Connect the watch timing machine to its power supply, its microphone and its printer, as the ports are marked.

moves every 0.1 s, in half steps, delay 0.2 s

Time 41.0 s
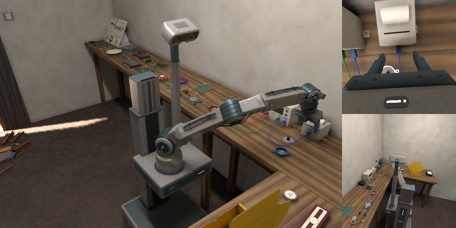C530 R664681523529594520556500417071e562641498

R459440470
R473458482
R488480492
R494494500
hold
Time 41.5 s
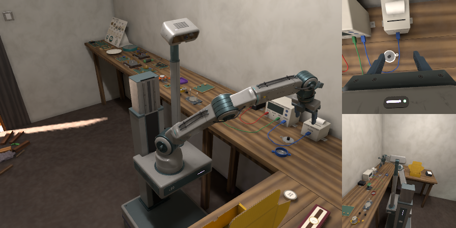C530 R653665516529594520556500417071e552633494

R500500500
hold
hold
hold
R499500499
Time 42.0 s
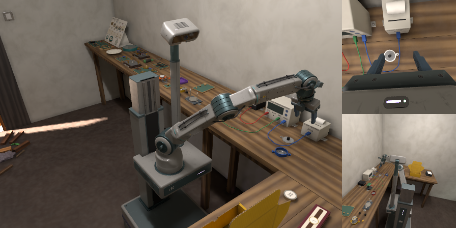C530 R653664516529594520556500417071e552632494

hold
hold
hold
hold
hold
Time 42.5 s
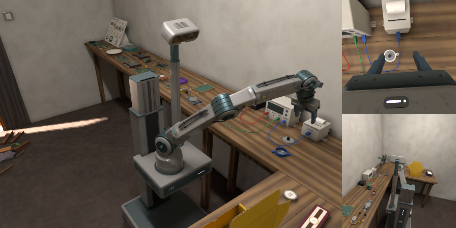C530 R653664516529594520556500417071e552632494

done
